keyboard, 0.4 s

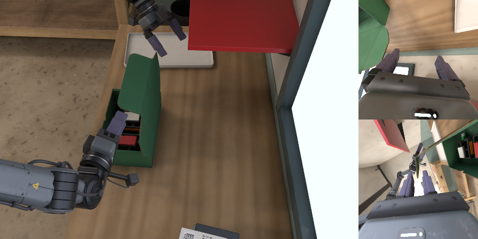R -147 696 568, 28 5 96, -25 97 2, 25. L -23 759 945, 56 71 -42, 60 0 80, 94. Base. Camera 937, 0 77 64, 100 0 0

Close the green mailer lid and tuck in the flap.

R> a11 f71 s9 i1 e1 j1
